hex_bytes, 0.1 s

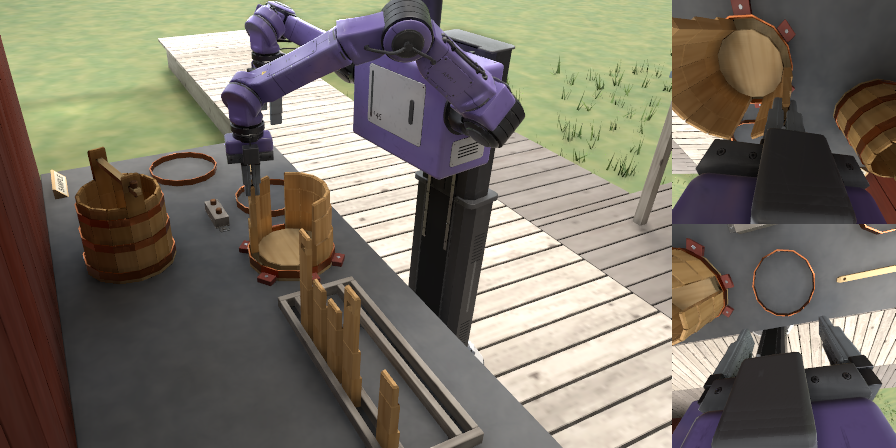R -162 542 1416, 0 100 0, -43 0 90, 94. L -173 604 1126, 0 100 0, -97 0 -22, 8. Base. Camera 1595, 1 52 85, 100 -1 0

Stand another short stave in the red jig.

8008008008008008000007EE80A82A800800800FFF800800800
